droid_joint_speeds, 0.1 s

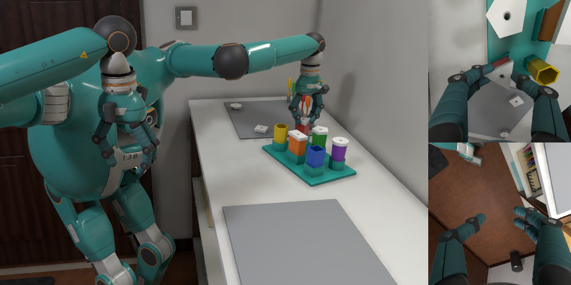R joints 115 90 -58 117 116 -106 41, 401 -273 1068, 0 0 -100, 95 31 0, 48, tips 0 -33 145, 12 32 147, -12 33 146. L joints 131 2 107 103 -100 -90 -15, 476 405 954, 2 1 -100, -48 -88 -2, 31, tips 0 27 145, 12 -17 147, -12 -24 146. Torso joints 406. Base. Camera 922 -712 1434, -53 73 -44, 81 59 1

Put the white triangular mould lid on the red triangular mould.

[0.00, 0.01, 0.00, 0.00, 0.00, 0.00, 0.00, 0.62, 0.000, 0.000, 0.000, 0.000, 0.000, 0.000, 0.000, 0.000, 0.000, 0.01, -0.01, 0.00, 0.01, 0.00, 0.00, 0.00, 0.87, 0.000, -0.016, -0.011, 0.000, 0.016, -0.011, 0.000, 0.016, -0.011, -0.001, 0.000, 0.000, 0.00]
